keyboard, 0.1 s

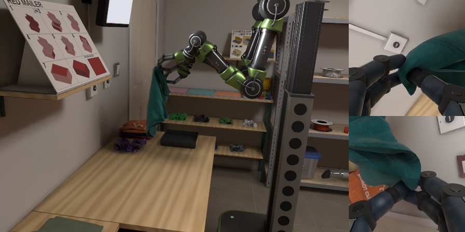R -39 299 1873, -85 52 -7, -52 -81 25, 0, tips 0 -4 145, 12 7 148, -12 0 145. L -64 192 1610, -92 37 15, 40 86 32, 0, tips 0 5 146, 12 -9 146, -12 -8 147. Base. Camera 678, 1 27 96, 100 -4 0

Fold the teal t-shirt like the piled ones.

R> d1 r9 w6 i2 e1 j1 L> a2 f3 w2 k2 e1
